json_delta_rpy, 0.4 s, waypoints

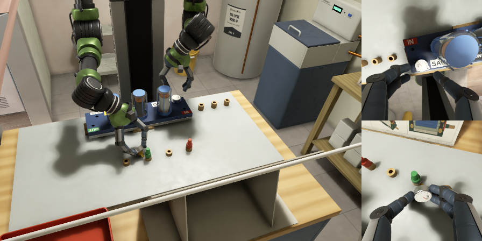R 599 -111 41, 53 29 -80, 48 -88 0, 28, tips 0 -22 145, 12 23 146, -12 23 146. L 396 69 124, 2 1 -100, -20 -98 -1, 46, tips 0 32 146, 12 -31 147, -12 -30 147. Base. Camera 1239 -172 722, -72 23 -66, 26 96 5

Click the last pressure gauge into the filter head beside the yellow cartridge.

{"right": {"position": {"x": -11.0, "y": -7.0, "z": 66.6}, "rotation": {"roll": -1.9, "pitch": 3.1, "yaw": -5.9}, "grip": 0.11, "thumb": {"thumb_x": 0.0, "thumb_y": 14.7, "thumb_z": -4.9}, "index": {"index_x": 0.0, "index_y": -12.8, "index_z": -3.8}, "middle": {"middle_x": 0.0, "middle_y": -12.8, "middle_z": -3.8}}, "left": {"position": {"x": 63.4, "y": -2.8, "z": 57.4}, "rotation": {"roll": -0.3, "pitch": 0.1, "yaw": 9.8}, "grip": 0.37, "thumb": {"thumb_x": 0.0, "thumb_y": -0.1, "thumb_z": 0.1}, "index": {"index_x": 0.0, "index_y": -0.4, "index_z": 0.2}, "middle": {"middle_x": 0.0, "middle_y": -0.3, "middle_z": -0.1}}}
